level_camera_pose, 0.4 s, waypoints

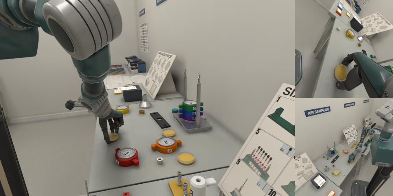R -163 371 683, 8 100 -1, 16 0 99, 60, tips 15 8 125, 24 82 126, 6 84 125, -10 40 66, -22 39 60. Base. Camera 388, -2 31 95, 100 5 0
R459593421508600499516500599060t500500500i500500500m500500500r500500500l500500500 B500500500

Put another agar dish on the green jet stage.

R459592421508600498516500599035t501515499i500494499m500491499r500500497l501501498
